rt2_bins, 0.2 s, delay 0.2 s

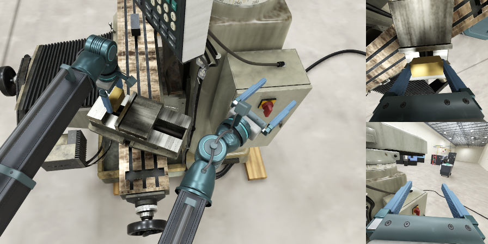R 1052 7 356, 99 -15 -2, -15 -99 0, 80. L 874 438 122, -1 1 -100, -95 -30 1, 70. Camera 584 -29 898, 41 27 -87, 61 -79 5

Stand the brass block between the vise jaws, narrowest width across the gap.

0 128 128 115 128 129 128 0 127 128 116 128 128 128 64
